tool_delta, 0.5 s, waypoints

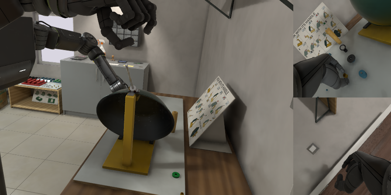R -6 30 355, 63 77 -10, 76 -64 -12, 10, tips 14 23 90, 14 56 92, 5 36 62, -9 34 55, -18 33 50. L -18 512 1069, 6 100 -1, -99 6 13, 9, tips 12 -24 105, 13 -54 105, 6 -36 62, -8 -34 55, -18 -33 50. Base. Camera 538, 3 33 94, 100 -8 0

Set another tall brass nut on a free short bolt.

R500500500t500500500i500500500m500500499r500500500l500500499 L500500500500500500491t500490500i500507500m500500499r500500500l500500500 B500500500
